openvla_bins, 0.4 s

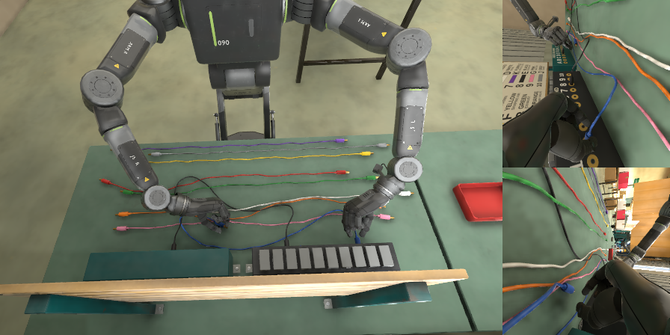R -89 182 792, 48 82 32, 78 -56 28, 5, tips 15 32 123, 16 61 124, 7 44 73, -10 40 65, -21 39 59. L 305 190 744, 1 97 24, 100 -1 0, 9, tips 15 -29 124, 15 -64 125, 7 -43 74, -10 -40 66, -21 -39 60. Base. Camera 809, -3 -50 -87

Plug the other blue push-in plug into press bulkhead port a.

128 128 128 128 128 126 0 128 129 128 128 127 128 128 128 127 128 128 127 128 128 127 128 128 128 128 128 128 24 128 128 128 128 128 128 128 128 128 128 128 128 128 128 128 128 128 128
